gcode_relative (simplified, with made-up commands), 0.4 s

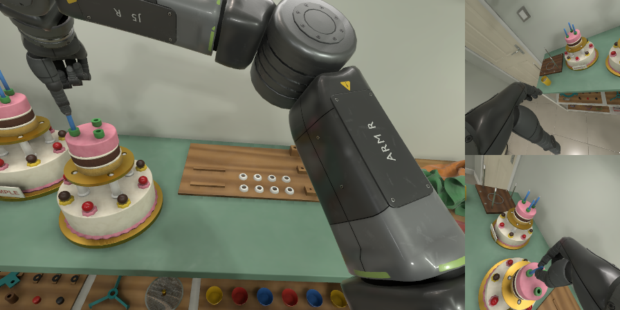R 613 -30 282, 0 0 -100, 100 -1 0, 0, tips 16 38 125, 16 57 125, 6 45 64, -10 42 58, -22 41 52. L 462 373 356, 0 0 -100, -100 0 0, 96, tips 15 12 123, 21 -106 124, 4 -106 125, -13 -107 122, -28 -104 102. Base. Head -35 30. Camera 141 -50 475, 63 -50 -59, -57 -82 8

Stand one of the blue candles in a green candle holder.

T1 G91 G1 X-1.5 Y-0.7 Z-5.0
